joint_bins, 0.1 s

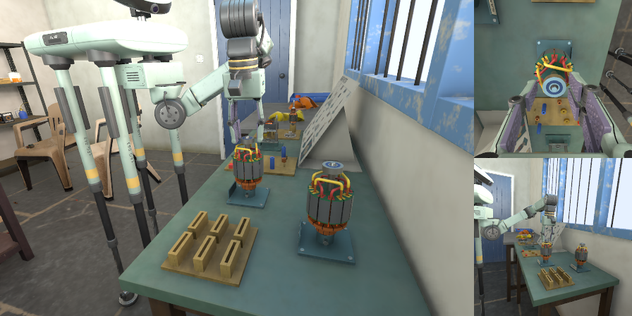R joints -29 118 74 103 60 103 4, 609 -193 180, -1 10 -99, -99 -12 0, 46. Torso joints 585. Base. Camera 822 -716 341, -40 84 -37, 91 41 -5

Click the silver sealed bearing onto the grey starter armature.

128 129 127 127 127 129 129 159 128 128 128 128
